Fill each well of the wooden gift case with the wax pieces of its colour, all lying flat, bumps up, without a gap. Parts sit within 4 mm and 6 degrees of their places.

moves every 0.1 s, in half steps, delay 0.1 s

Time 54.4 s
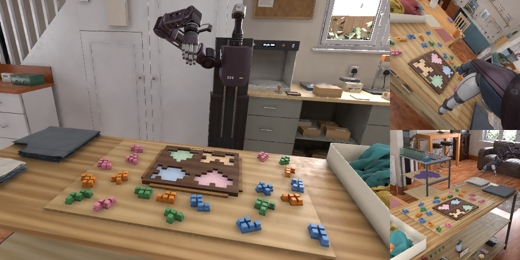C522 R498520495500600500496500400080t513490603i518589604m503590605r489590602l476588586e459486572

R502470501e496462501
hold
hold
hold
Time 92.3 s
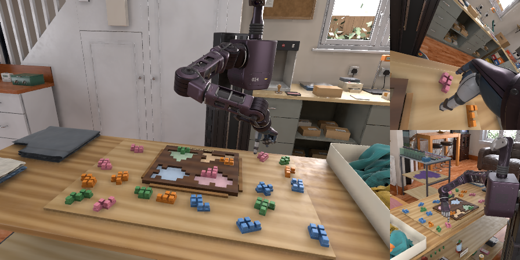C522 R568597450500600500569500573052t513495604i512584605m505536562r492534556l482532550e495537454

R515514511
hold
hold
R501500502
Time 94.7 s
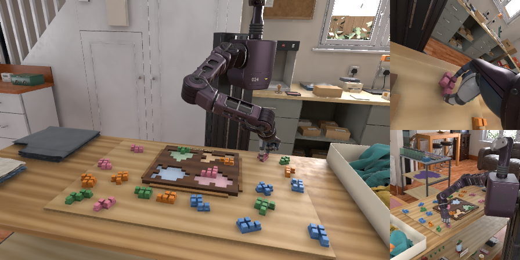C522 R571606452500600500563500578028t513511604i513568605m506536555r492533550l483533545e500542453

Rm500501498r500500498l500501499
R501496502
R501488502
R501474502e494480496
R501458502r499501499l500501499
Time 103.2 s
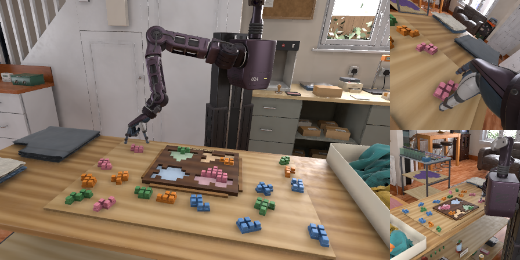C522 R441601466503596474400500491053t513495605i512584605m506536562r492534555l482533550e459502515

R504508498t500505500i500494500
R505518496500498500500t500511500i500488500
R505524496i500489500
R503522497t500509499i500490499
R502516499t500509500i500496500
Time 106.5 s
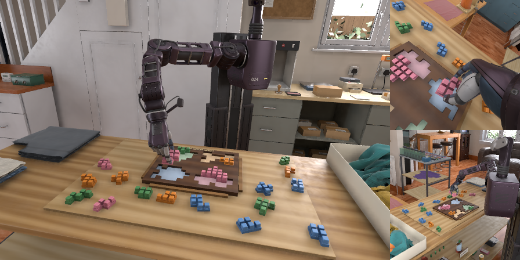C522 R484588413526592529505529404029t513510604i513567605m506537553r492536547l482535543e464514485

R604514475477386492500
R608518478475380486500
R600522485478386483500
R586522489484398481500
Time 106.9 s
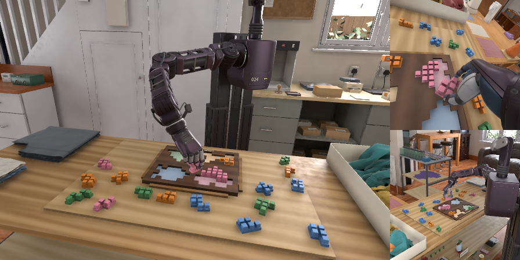C522 R503591408509595528572513432029t513510604i513566605m506537553r492536547l482535543e471525474

R569520494489416483500
R552518496493438488500
R532518498497462493500
R515520500498482496500
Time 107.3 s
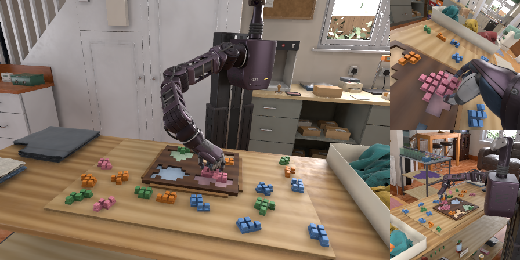C522 R516595406505597525597501476029t513510604i513566605m506537553r492536547l482535543e483536463

R503520503
R499514503
R499506503
hold
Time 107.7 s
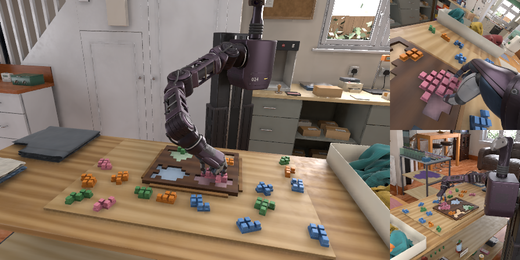C522 R516599406505597526598500481029t513510604i513566605m506537553r492536547l482535543e487539460

hold
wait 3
R500498504
hold
hold
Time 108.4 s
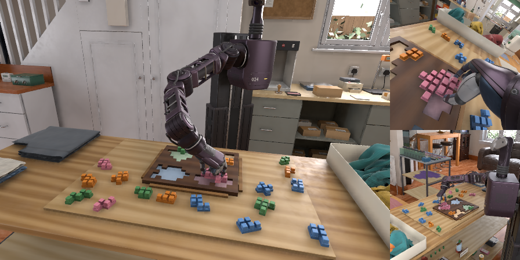C522 R516599407505597526598500481029t513510604i513566605m506537553r492536547l482535543e487539460

hold
R503504503500498500500
R505510502
R505514502
R503514501t501514498
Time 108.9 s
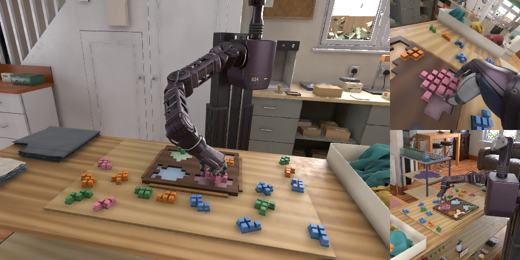C522 R517600407505597526598500482029t513510604i513566605m506537553r492536547l482535543e488540460

R501512502
R501510502
R501510502t501512499
R501510502
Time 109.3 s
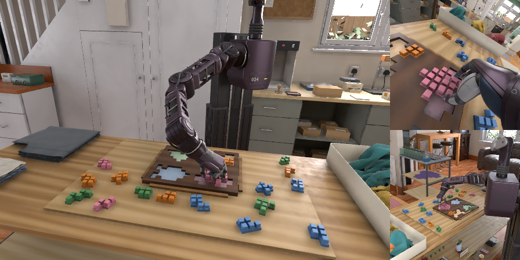C522 R517603407505597526598500482029t513510604i513567605m506537553r492536547l482535543e489541460

R502510504
R502506504500502500500
hold
hold
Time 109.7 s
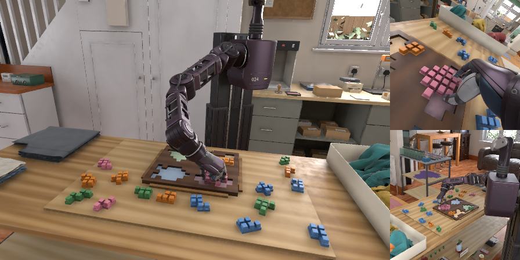C522 R517605407505597526598500481029t513510604i513566605m506537553r492536547l482535543e489542460

Rt501510499i501491499
R503498501t500503500i500497500
Rt500499500i500501500
R503496503t500497500i500503500
R502490504t500495500i500505500
R502480504t500494500i500508500m500499504r500500501l500499503
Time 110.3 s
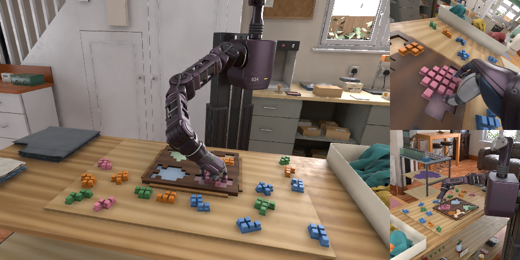C522 R517604407505596526598500481033t513508604i513569605m506537553r492536547l482535543e489542460

R501468502t500496500i500505500m500499506r500498505e487478501
R498460501500502500500t500499500m500499507r500499504l501498505
R479464496498518501500m500500505l500500503
R453474491494538502500m500501503r500500502l500500502
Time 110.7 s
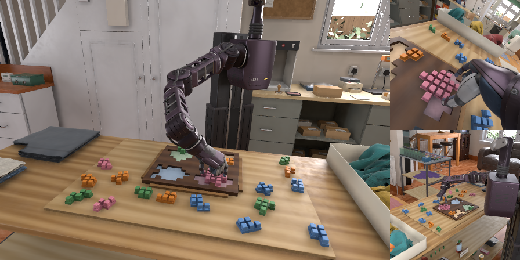C522 R516598407506597526598500480039t513503604i512575605m506536559r492534551l482533547e487538460

R421478482491562504500m500501502l500500501
R400476478488580507500r500500502l500500501
R383478472487594510500l500500501
R376484471486602514500r500500502l500500501
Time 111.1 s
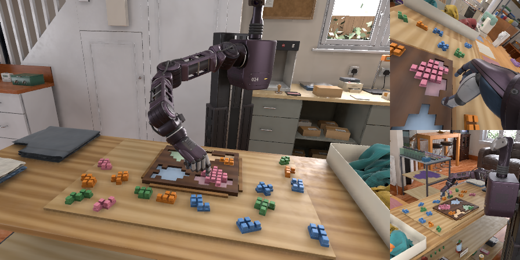C522 R501594402511598516580501440039t513504604i512575605m506537562r492534553l482534548e476532469

R372496468489604515500
R372508468490604519500
R388520470493592516500r500500501l501500501
R410526474495578515500
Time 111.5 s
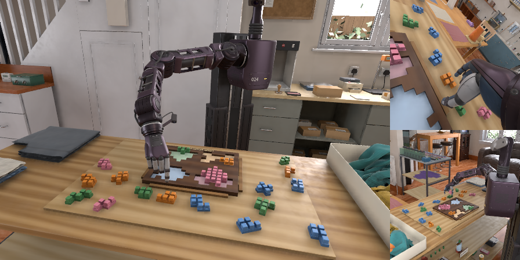C522 R476594396507600503524501403039t513504604i512575605m506537562r492534555l482534549e469524477

R433528480498558512500
R455526486499542509500l500499500
R475520493500522506500
R493512499
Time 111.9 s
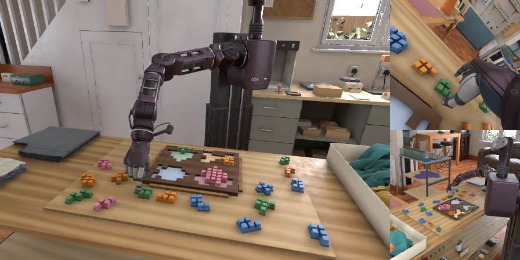C522 R463599392501600500488500401039t513504604i512575605m506537562r492534555l482533550e470526476

R500504500501502502500
R503502503
hold
hold
hold
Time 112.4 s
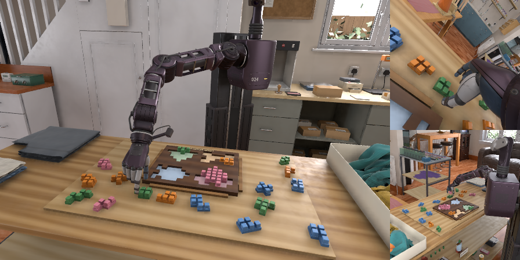C522 R462600392500600500486500401039t513504604i512575605m506537562r492534555l482533550e471527475

R503498501
R503500501t499506500i500495500
R504508498500498500500t499512500i500488500
R504518498500496500500
R504522498t500510500i500488500
R502520499t500508500i500494500
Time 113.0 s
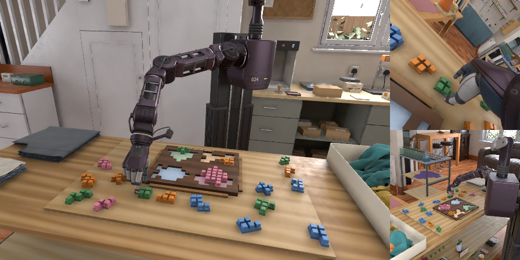C522 R463602392500600500487500401026t512513605i512565605m506537562r492534555l482533550e471529474

R503516501t500508500i500494500
R503510501t500500499i500496499
Rt501504499i501492498m500500499r500500499l500500499
Rt501508498i502488497m500500497r500500497l501500498
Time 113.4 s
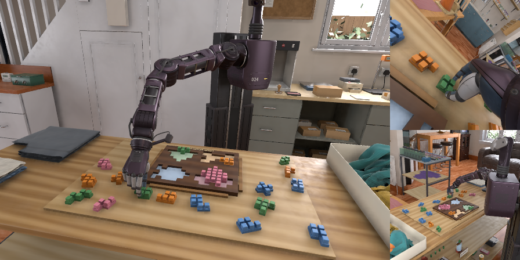C522 R462605391500600500487500401017t512518605i512559606m506537562r492534555l482533550e473531473

Rt502510498
Rt501511498i501488498m500500497l501501498
Rm500500497r500500498l501500498
R503496503i501488497r500500498
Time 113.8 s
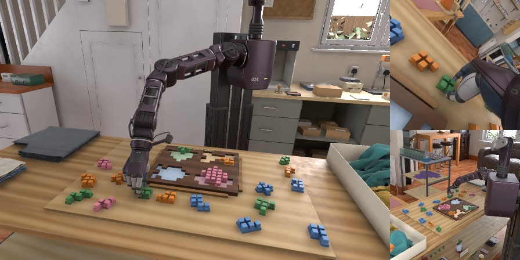C522 R462606391500600500487500401016t512519604i513557605m506537559r492534553l483533547e473531473

R503488503m500500497r500500498l500500498
R503474501
R503456501m500500498r500500498l500500498
R505452513m500500498r500500498l500501498
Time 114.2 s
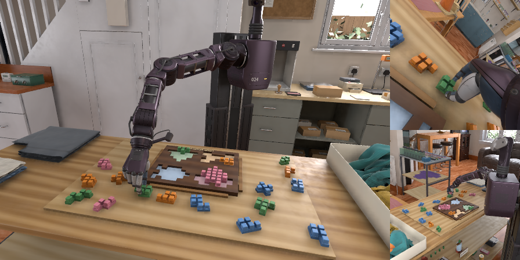C522 R463603391500600500487500401016t512518604i512557605m506537555r492534550l482533545e472530474

R512462534
R519472563
R526472589500502500500m500501499r500501499l500501499
R531468613500504500500e466414570
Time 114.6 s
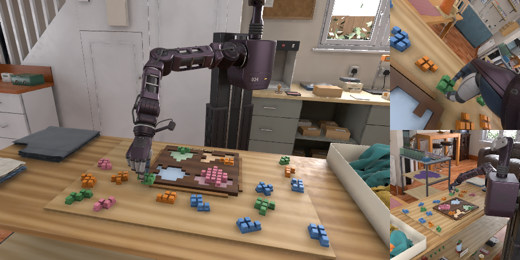C522 R464596399500600500487500401016t512518604i512557605m506537554r492534549l482534544e467522479

R536468626
R539474633501504497500
R539482633r499501499
R539494633502504499500
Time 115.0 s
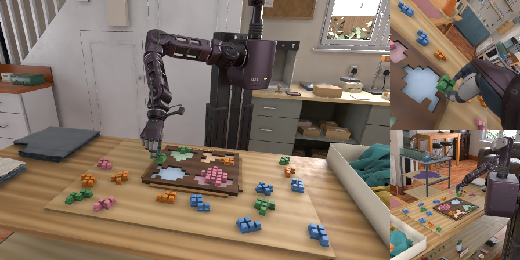C522 R471590422500600499485499401017t512518604i512557605m506538553r492535548l482535543e462506494

R537506634
R535514622502504499500
R530522605
R525524583502502499500
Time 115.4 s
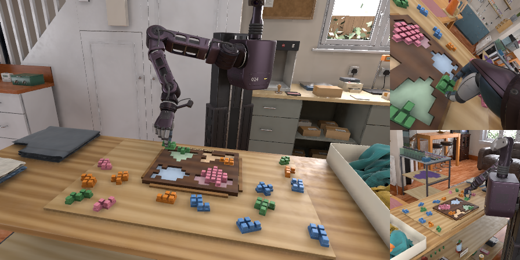C522 R477591446500600499482499402017t512518604i512557605m506538553r491536547l482535543e459501512

R521524561
R513522536
R507524517
R503522503
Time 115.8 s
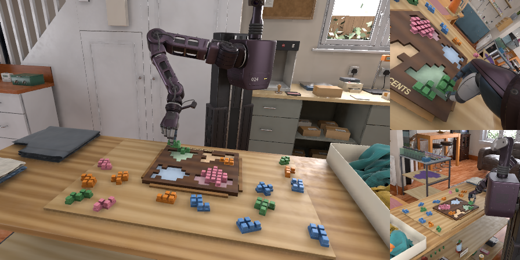C522 R480596457500600500482500402017t512518604i512557605m506538553r491536547l482535543e458504520

R502514499
hold
hold
hold
hold
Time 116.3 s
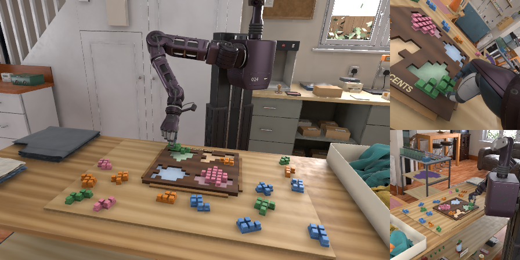C522 R480598458500600500482500402017t512518604i512557605m506538553r491536547l482535543e458506520

R504500498
R503502497
hold
R503500497
hold
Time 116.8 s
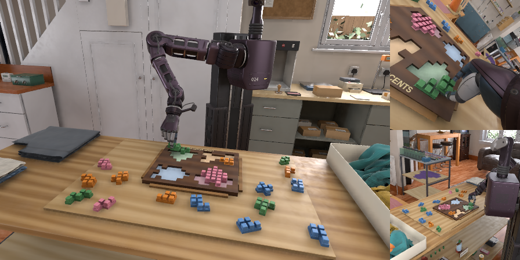C522 R480599457500600500482500402017t512518604i512557605m506538553r491536547l482535543e458506519

hold
hold
R502506499499500498500
R501512497498502496500
R501516497t500512497i502489497
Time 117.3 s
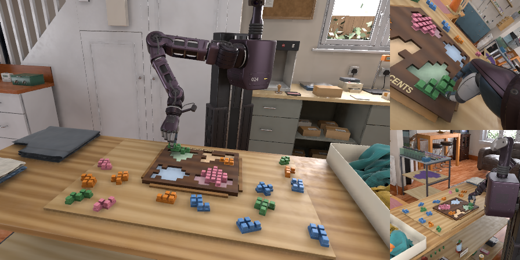C522 R480599457501600500482500402017t512518604i512557605m506538553r491536547l482535543e458507519

R501514497499500498500
R502512499
R502510499
R502512499
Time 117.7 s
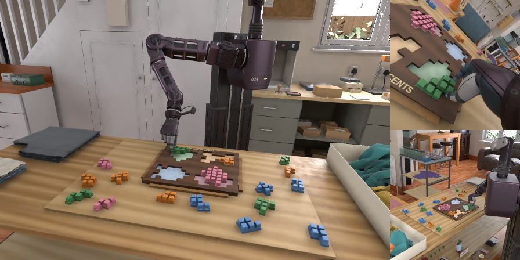C522 R480602457502600499481500402017t512518604i513557605m506538553r491536547l482535543e458509519

R502512499
R502510499
R503506501
hold
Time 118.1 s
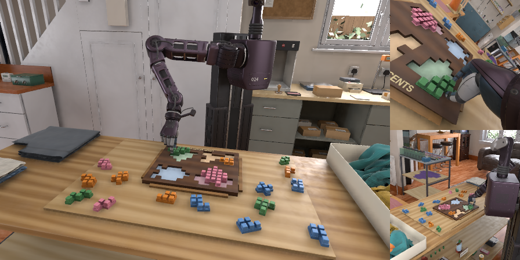C522 R480604457502600499481500402017t512518604i513556605m506538553r491536547l482535543e458511518

hold
R502502499
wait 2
R502500499t501505499i501494499
Rt500501500i500500501
Rt500498500i500502500
R502498499t500496500i500504500
R502490499t500490500i500512499m500499502r500500501l500500501
R502480499t500485500i500517499m500499505r500499504l501498502
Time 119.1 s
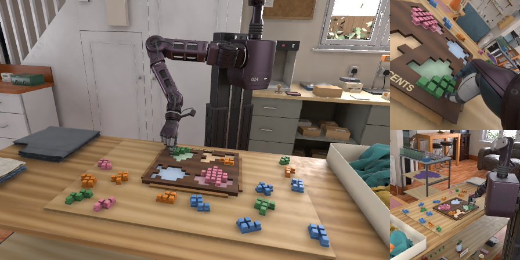C522 R480604457502600499481500402020t512516604i513559605m506538553r491536547l482535543e458511518

R503470501t500490500i500513500m500498506r500499503l500498504
R503460501m500499506r500499505l500499503
R504454498t501500500m499500505r500499504l500500502
R504454498r500499504l500501503
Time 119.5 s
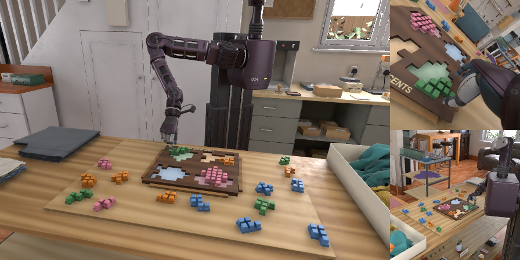C522 R480599457502600499481500402039t512504604i513575605m506536559r491534551l482533546e458507520

R504462498r500500502
R502470499r500500502l500500501
R502482499l500500501
R502492499
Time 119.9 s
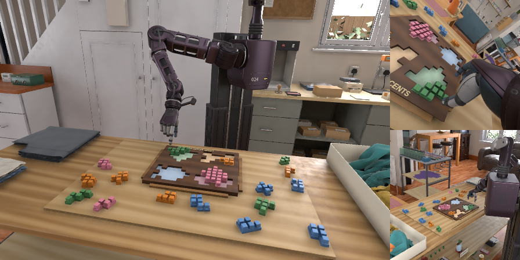C522 R480591457502600499481500402039t513504604i513575605m505537562r491534555l481534549e459500522

Rl501500501
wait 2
Rl500499501 B498497500
B492488500
B484476501
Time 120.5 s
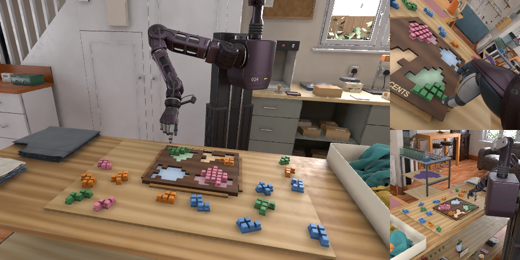C522 R480590457502600499481500402039t513504604i513575605m505537562r491534556l482533550e459500522

B476463501
B470454501
B467449501
B467450501
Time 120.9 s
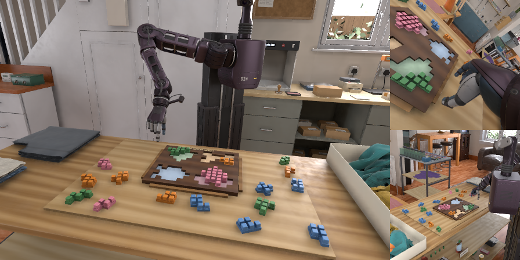C522 R464590459502600499482500402039t513504604i513575605m505537562r491534556l482533550e443500524

B469453501
B474460501
B481470501
B488482500
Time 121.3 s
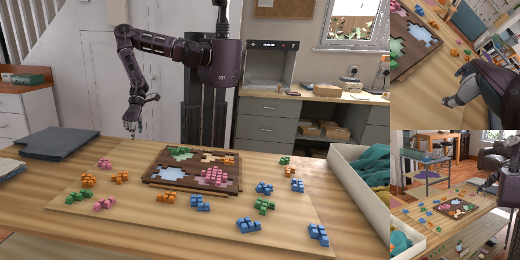C522 R441591463503600499482500402039t513504604i513575605m505537562r491534556l482533550e420500528

hold
hold
hold
hold
